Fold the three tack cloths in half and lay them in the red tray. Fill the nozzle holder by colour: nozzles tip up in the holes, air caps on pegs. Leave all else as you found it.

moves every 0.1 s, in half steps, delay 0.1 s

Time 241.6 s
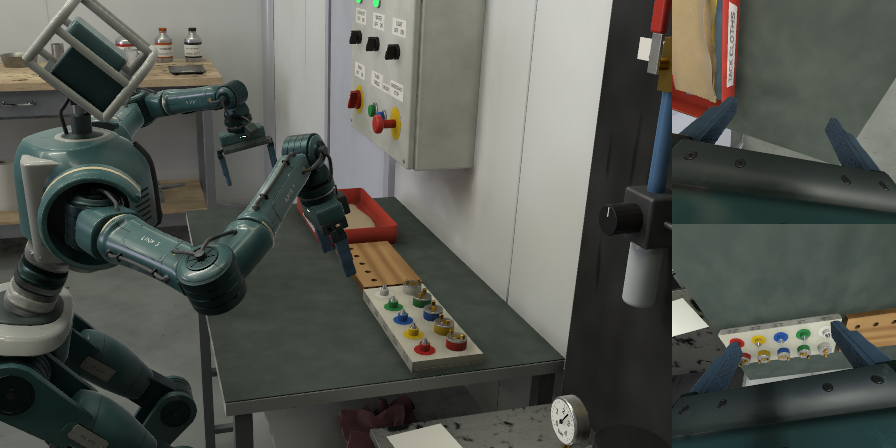C520 R503631571529595510467500594110e456611505 L449637715520598505405521476110e372598744

done
